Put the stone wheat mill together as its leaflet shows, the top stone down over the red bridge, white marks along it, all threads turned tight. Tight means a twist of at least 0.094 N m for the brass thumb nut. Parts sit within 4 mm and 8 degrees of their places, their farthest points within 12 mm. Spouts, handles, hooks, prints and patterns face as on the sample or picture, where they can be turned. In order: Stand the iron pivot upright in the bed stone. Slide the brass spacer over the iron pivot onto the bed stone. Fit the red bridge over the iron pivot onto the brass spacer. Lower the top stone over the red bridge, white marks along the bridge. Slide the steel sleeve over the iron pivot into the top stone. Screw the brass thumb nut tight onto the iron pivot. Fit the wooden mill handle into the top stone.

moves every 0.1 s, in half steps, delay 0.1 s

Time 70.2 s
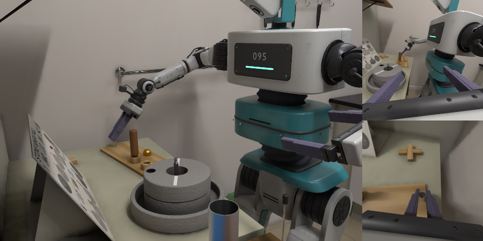C515 R422605567445579472455500589020e523528617 L568553418464517591586470540128e650568397

R512448462500484500500
R520446433500478500500e498500500
R524450411500474500500e486502497
R526458401500472500500e474500495
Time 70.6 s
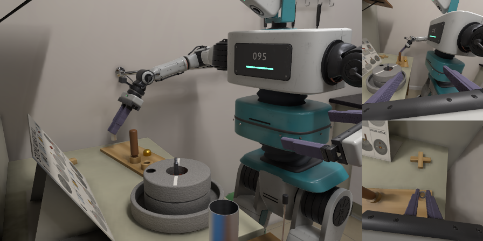C515 R425594555449579465442499581020e523527617 L568553418464517591586470540128e650568397

R528462398498470500500
R530460398498470500500
R534462401500470500500
R536462401500472500500
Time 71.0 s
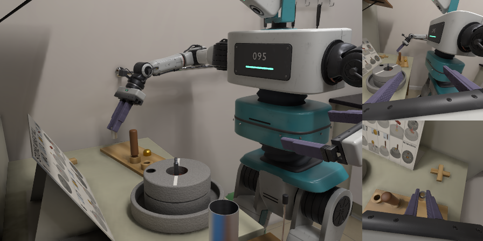C515 R432586532459579454425499567020e514526615 L568553418464517591586470540128e650568397

R540462402498472500500e451500480
R543462405498472500500e449500478
R547462407500470500500e447492477
R551464408500470500500e446490473
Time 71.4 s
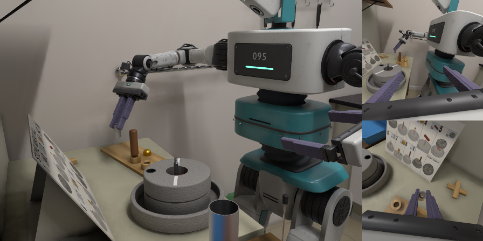C515 R440578514468579448414499552020e506525612 L568553418464517592586470540128e650568397

R553464407498472500500
R555466409498472500500
R559472410500470500500
R561476410500470500500
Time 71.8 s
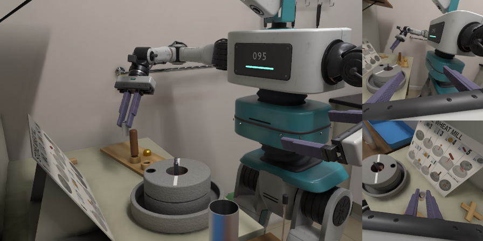C515 R454570492482579442404499529020e490521602 L568553418464517591586470540128e650568397

R566482413498472500500
R570490416498472500500
R574498417498472500500
R575502419500472500500e445478426
